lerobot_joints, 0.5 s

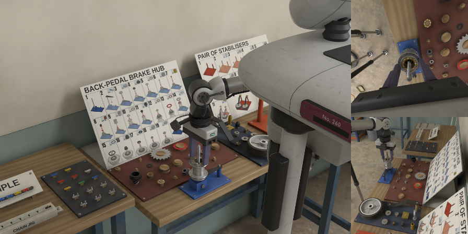R joints 64 102 -94 130 -83 79 -30, 606 9 115, 0 0 -100, 100 9 0, 49. Torso joints 658. Camera -443 791 948, 74 -49 -47, -55 -84 1
{"j1.pos": 63.6, "j2.pos": 101.9, "j3.pos": -94.0, "j4.pos": 130.3, "j5.pos": -83.3, "j6.pos": 79.2, "j7.pos": -29.6, "grip.pos": 45, "t1.pos": 657.7}

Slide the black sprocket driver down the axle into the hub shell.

{"j1.pos": 62.1, "j2.pos": 104.8, "j3.pos": -88.3, "j4.pos": 128.0, "j5.pos": -77.2, "j6.pos": 82.2, "j7.pos": -30.0, "grip.pos": 45, "t1.pos": 657.7}
